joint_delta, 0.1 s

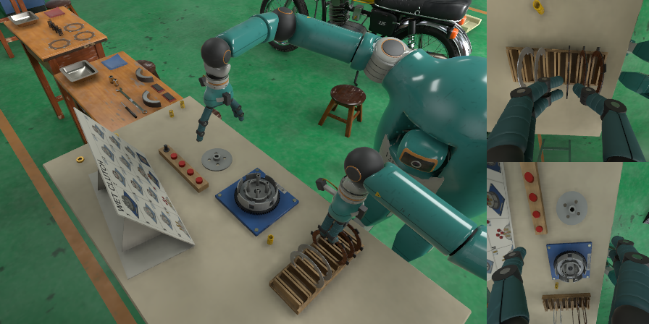R joints 94 77 -68 83 98 -96 -164, 524 -378 203, -1 -1 -100, -98 -19 1, 126, tips 0 -75 146, 12 74 147, -12 74 147. L joints 96 44 -66 104 91 -94 91, 438 51 146, 1 -1 -100, -98 -19 -1, 14, tips 0 16 145, 12 -15 147, -12 -15 146. Torso joints 460. Base. Camera 863 310 848, -36 -59 -72, -86 51 1

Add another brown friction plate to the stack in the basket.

Ri500500500 L480496489504477515501501t500500500i500499500m500500500 B500500500
